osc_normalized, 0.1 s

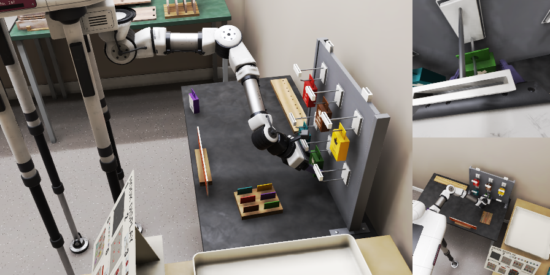R 787 -417 810, 78 -11 -61, -14 -99 0, 80. Base. Camera 211 -1351 1769, 17 76 -62, 97 -26 -5

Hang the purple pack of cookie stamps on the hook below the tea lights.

[-0.072, 0.010, 0.062, 0.000, 0.000, 0.000, -0.46, 0.000, 0.000, 0.000]
